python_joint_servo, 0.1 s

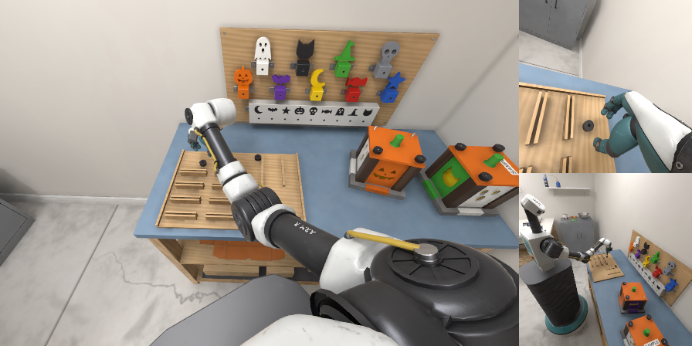R joints 47 -6 65 11 -77 -25, 663 -132 89, 0 0 -100, 88 48 0, 45, tips 14 17 125, 23 76 125, 7 77 126, -10 41 66, -21 39 60. Torso joints 346. Base. Head -29 49. Camera 79 -40 642, 55 -31 -77, -48 -88 2
arm.servo_j([0.823, -0.098, 1.136, 0.200, -1.339, -0.436])
arm.gripper.move(0.045)
arm.move_thumb(0.014, 0.017, 0.125)
arm.move_index(0.023, 0.076, 0.125)
arm.move_middle(0.007, 0.077, 0.126)
arm.move_ring(-0.010, 0.041, 0.066)
arm.move_little(-0.021, 0.039, 0.060)
torso.move(0.346)
base.move(0.000, 0.000, 0.000)
head.move(-0.499, 0.851)

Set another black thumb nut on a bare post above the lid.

arm.servo_j([0.838, -0.106, 1.042, 0.232, -1.277, -0.505])
arm.move_thumb(0.014, 0.018, 0.124)
arm.move_index(0.023, 0.077, 0.125)
arm.move_middle(0.006, 0.077, 0.126)
arm.move_ring(-0.010, 0.040, 0.065)
arm.move_little(-0.021, 0.039, 0.059)
head.move(-0.500, 0.848)
